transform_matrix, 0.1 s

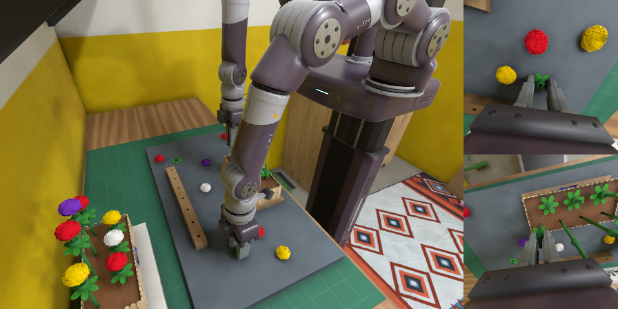R 343 -87 149, 1 0 -100, 2 100 0, 14. L 469 209 34, -1 0 -100, -5 100 0, 28. Base. Camera 643 526 564, -36 -74 -57, -90 44 0
right matrix: -1.000 0.017 0.006 0.343 0.017 1.000 0.002 -0.087 -0.006 0.002 -1.000 0.149; gripper: 0.014
left matrix: -0.999 -0.052 -0.006 0.469 -0.052 0.999 -0.001 0.209 0.006 0.000 -1.000 0.034; gripper: 0.028
base: 0.000 0.000 0.000

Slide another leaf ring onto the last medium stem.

right matrix: -1.000 0.017 0.006 0.343 0.017 1.000 0.002 -0.088 -0.005 0.002 -1.000 0.148; gripper: 0.028
left matrix: -0.998 -0.061 -0.007 0.469 -0.061 0.998 -0.001 0.208 0.007 -0.001 -1.000 0.034; gripper: 0.000
